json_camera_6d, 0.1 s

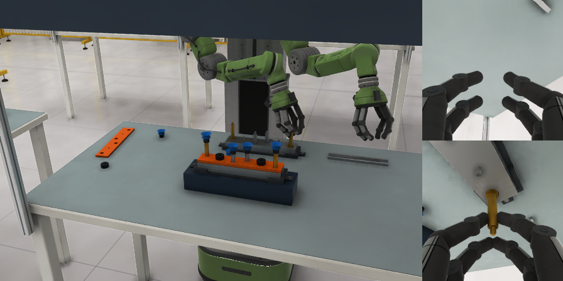R 291 -30 1543, 33 94 4, 75 -29 59, 7, tips 18 -11 147, 18 12 147, -18 6 145, -18 -5 145. L 503 -16 1358, 11 99 0, 98 -11 16, 25, tips 18 21 147, 18 -20 147, -18 -21 147, -18 21 147. Base. Camera 726, -3 -91 -42
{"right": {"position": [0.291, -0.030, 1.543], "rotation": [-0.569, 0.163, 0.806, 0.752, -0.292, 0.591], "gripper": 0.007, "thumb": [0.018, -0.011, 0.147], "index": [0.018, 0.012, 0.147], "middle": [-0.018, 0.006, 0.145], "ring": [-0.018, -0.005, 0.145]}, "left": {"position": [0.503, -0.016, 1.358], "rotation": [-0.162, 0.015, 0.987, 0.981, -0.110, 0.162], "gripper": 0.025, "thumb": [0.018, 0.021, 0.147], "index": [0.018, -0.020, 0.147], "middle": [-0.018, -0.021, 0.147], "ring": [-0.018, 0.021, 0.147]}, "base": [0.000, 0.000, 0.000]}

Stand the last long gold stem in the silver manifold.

{"right": {"position": [0.290, -0.038, 1.540], "rotation": [-0.568, 0.157, 0.808, 0.752, -0.299, 0.587], "gripper": 0.000, "thumb": [0.018, 0.004, 0.140], "index": [0.018, -0.010, 0.136], "middle": [-0.018, -0.011, 0.136], "ring": [-0.018, 0.012, 0.136]}, "left": {"position": [0.503, -0.016, 1.358], "rotation": [-0.162, 0.014, 0.987, 0.981, -0.110, 0.162], "gripper": 0.025, "thumb": [0.018, 0.021, 0.147], "index": [0.018, -0.021, 0.147], "middle": [-0.018, -0.021, 0.147], "ring": [-0.018, 0.021, 0.147]}, "base": [0.000, 0.000, 0.000]}
